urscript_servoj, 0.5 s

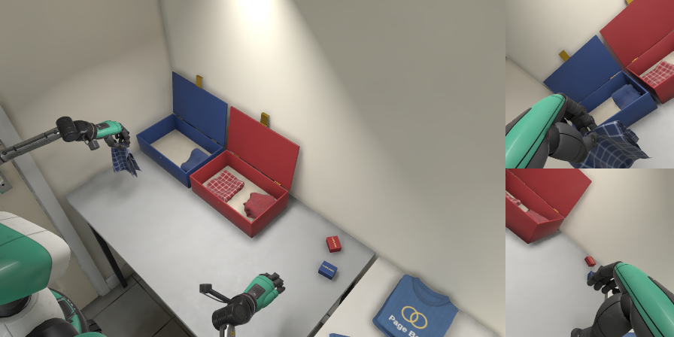R joints 39 81 -39 126 39 -49 53, 521 -281 142, 28 3 -96, 96 8 28, 70, tips 15 4 124, 21 89 126, 4 89 125, -12 90 121, -27 92 108. L joints 132 86 -118 103 76 -47 22, 565 432 245, 24 1 -97, -97 1 -24, 0, tips 16 -44 121, 21 -57 125, 4 -56 125, -13 -52 122, -27 -54 109. Torso joints 226. Base. Camera 136 -615 1205, 50 47 -73, 68 -73 -1
servoj([0.6783, 1.4062, -0.6830, 2.2013, 0.6837, -0.8494, 0.9201]) # right
rq_move(70) # right
set_thumb([0.015, 0.004, 0.124]) # right
set_index([0.021, 0.089, 0.126]) # right
set_middle([0.004, 0.089, 0.125]) # right
set_ring([-0.012, 0.090, 0.121]) # right
set_little([-0.027, 0.092, 0.108]) # right
servoj([2.3076, 1.5080, -2.0532, 1.8041, 1.3215, -0.8279, 0.3853]) # left
rq_move(255) # left
set_thumb([0.016, -0.044, 0.121]) # left
set_index([0.021, -0.057, 0.125]) # left
set_middle([0.004, -0.056, 0.125]) # left
set_ring([-0.013, -0.052, 0.122]) # left
set_little([-0.027, -0.054, 0.109]) # left
set_torso([0.226])
set_base([0.000, 0.000, 0.0000])

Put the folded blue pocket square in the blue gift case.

set_middle([0.004, 0.088, 0.125]) # right
set_ring([-0.012, 0.090, 0.122]) # right
servoj([2.2987, 1.5017, -2.0373, 1.7297, 1.4002, -0.8420, 0.2870]) # left
set_thumb([0.018, -0.057, 0.115]) # left
set_index([0.020, -0.045, 0.121]) # left
set_middle([0.004, -0.052, 0.123]) # left
set_ring([-0.013, -0.053, 0.122]) # left
set_base([0.000, 0.000, -0.0002])
